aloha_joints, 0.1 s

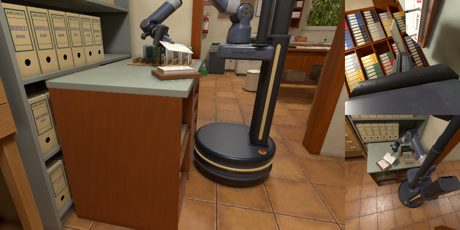R joints -27 69 61 53 98 -53, 391 365 925, -80 49 -36, 34 -13 -93, 3. Torso joints 533. Base. Camera 74 1410 968, 26 -89 -38, -96 -29 1
[-0.467, 1.210, 1.057, 0.930, 1.718, -0.916, 0.03, 0.533, 0.000, 0.000, 0.000]

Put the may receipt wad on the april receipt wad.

[-0.524, 1.320, 1.005, 1.099, 1.709, -0.884, 0.00, 0.533, 0.000, 0.000, 0.000]
